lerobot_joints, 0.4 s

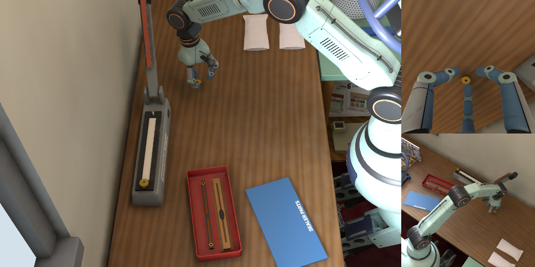R joints 22 35 78 4 65 -37, 494 -211 64, -12 4 -99, 97 23 -11, 38, tips 0 -27 147, 23 13 146, -24 14 147. Torso joints 165. Base. Camera 287 1017 1317, 12 -62 -77, -99 -9 -8
{"j1.pos": 22.3, "j2.pos": 34.8, "j3.pos": 77.5, "j4.pos": 3.9, "j5.pos": 64.6, "j6.pos": -37.5, "grip.pos": 27, "thumb_x.pos": 0.0, "thumb_y.pos": -26.9, "thumb_z.pos": 146.7, "index_x.pos": 22.9, "index_y.pos": 13.1, "index_z.pos": 146.3, "middle_x.pos": -23.6, "middle_y.pos": 13.7, "middle_z.pos": 147.0, "t1.pos": 164.9, "forward.pos": 0.0, "left.pos": 0.0, "turn_left.pos": 0.0}

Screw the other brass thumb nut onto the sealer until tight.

{"j1.pos": 24.2, "j2.pos": 39.6, "j3.pos": 69.4, "j4.pos": 3.2, "j5.pos": 68.8, "j6.pos": -47.7, "grip.pos": 26, "thumb_x.pos": 0.0, "thumb_y.pos": -26.8, "thumb_z.pos": 146.7, "index_x.pos": 22.9, "index_y.pos": 13.2, "index_z.pos": 146.3, "middle_x.pos": -23.5, "middle_y.pos": 13.7, "middle_z.pos": 147.0, "t1.pos": 164.9, "forward.pos": 0.0, "left.pos": 0.0, "turn_left.pos": 0.0}
